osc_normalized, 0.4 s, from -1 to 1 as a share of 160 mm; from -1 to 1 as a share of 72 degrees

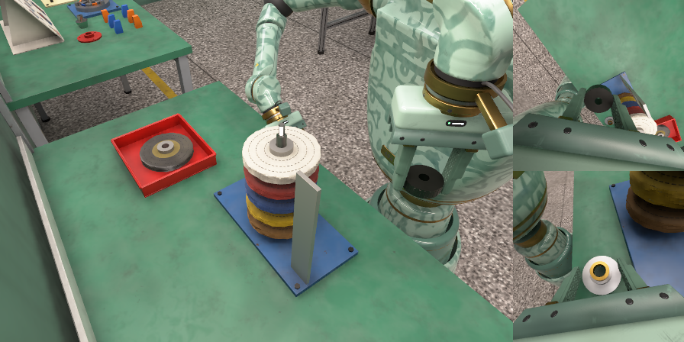R 295 -156 33, -18 71 -68, 97 25 0, 66. L 342 234 346, -1 0 -100, 85 -52 -1, 45. Base. Camera 642 450 675, -25 -67 -70, -92 38 -4

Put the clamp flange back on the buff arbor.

[0.001, 0.004, -0.057, 0.000, 0.000, 0.000, -0.20, 0.000, 0.000, 0.000, 0.000, 0.000, 0.000, 0.36, 0.000, 0.000, 0.000]
